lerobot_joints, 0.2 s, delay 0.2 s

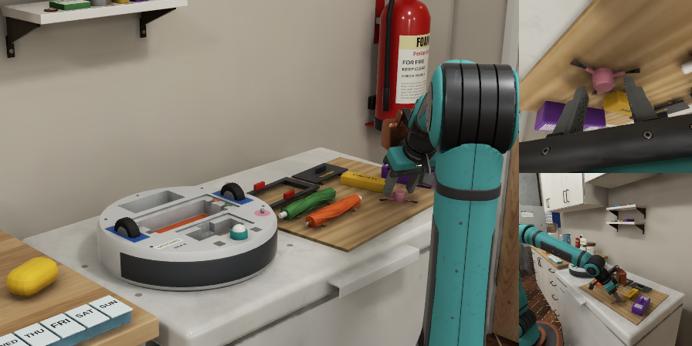R joints 53 -6 117 21 41 -39, 475 -466 36, 47 -24 -85, 45 89 0, 46. Camera -509 1039 684, 64 -69 -33, -73 -68 1
{"j1.pos": 53.1, "j2.pos": -5.7, "j3.pos": 117.2, "j4.pos": 20.9, "j5.pos": 41.0, "j6.pos": -39.0, "grip.pos": 42}

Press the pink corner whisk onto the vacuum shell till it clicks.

{"j1.pos": 53.2, "j2.pos": -5.5, "j3.pos": 117.5, "j4.pos": 21.3, "j5.pos": 40.5, "j6.pos": -39.4, "grip.pos": 6}
